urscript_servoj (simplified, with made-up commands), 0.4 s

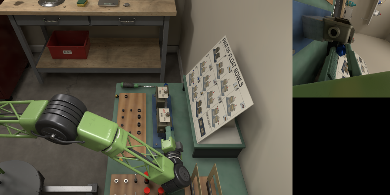R joints 15 69 63 78 96 -69, 1071 -33 991, 5 100 -8, -45 10 89, 22. Torso joints 689. Base. Camera 924 -621 1866, 5 66 -75, 100 -6 1
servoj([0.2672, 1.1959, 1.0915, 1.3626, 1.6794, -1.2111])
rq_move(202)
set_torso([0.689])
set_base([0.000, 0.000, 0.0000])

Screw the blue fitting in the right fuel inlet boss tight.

servoj([0.2671, 1.1966, 1.0875, 1.3604, 1.6781, -0.6113])
rq_move(216)
set_base([0.000, 0.000, 0.0001])
